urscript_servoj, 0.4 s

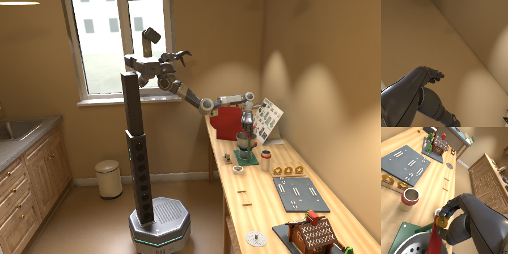R joints 38 61 -43 39 3 -105 109, 520 -527 228, 1 1 -100, -58 -81 -1, 22, tips 15 28 124, 24 65 126, 6 64 125, -10 43 56, -22 42 51. L joints 83 68 -54 118 32 -59 37, 522 419 600, 73 22 -64, -62 -19 -76, 96, tips 15 12 123, 21 -106 124, 4 -106 125, -13 -107 122, -28 -104 102. Torso joints 811. Base. Camera -513 -1873 942, 38 85 -37, 90 -43 -4
servoj([0.6601, 1.0629, -0.7569, 0.6888, 0.0441, -1.8330, 1.8970]) # right
rq_move(197) # right
set_thumb([0.015, 0.028, 0.124]) # right
set_index([0.024, 0.065, 0.126]) # right
set_middle([0.006, 0.064, 0.125]) # right
set_ring([-0.010, 0.043, 0.056]) # right
set_little([-0.022, 0.042, 0.051]) # right
servoj([1.4479, 1.1944, -0.9459, 2.0668, 0.5548, -1.0303, 0.6511]) # left
rq_move(0) # left
set_thumb([0.015, 0.012, 0.123]) # left
set_index([0.021, -0.106, 0.124]) # left
set_middle([0.004, -0.106, 0.125]) # left
set_ring([-0.013, -0.107, 0.122]) # left
set_little([-0.028, -0.104, 0.102]) # left
set_torso([0.811])
set_base([0.000, 0.000, 0.0000])

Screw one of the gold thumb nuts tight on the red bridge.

servoj([0.6728, 1.0534, -0.7660, 0.7178, 0.0411, -1.8320, 1.8753]) # right
rq_move(238) # right
set_thumb([0.016, 0.035, 0.122]) # right
set_index([0.023, 0.060, 0.124]) # right
set_middle([0.006, 0.062, 0.124]) # right
set_ring([-0.011, 0.043, 0.056]) # right
set_little([-0.021, 0.041, 0.051]) # right
servoj([1.4495, 1.1939, -0.9455, 2.0679, 0.5561, -1.0302, 0.6504]) # left
set_base([0.000, 0.000, 0.0005])
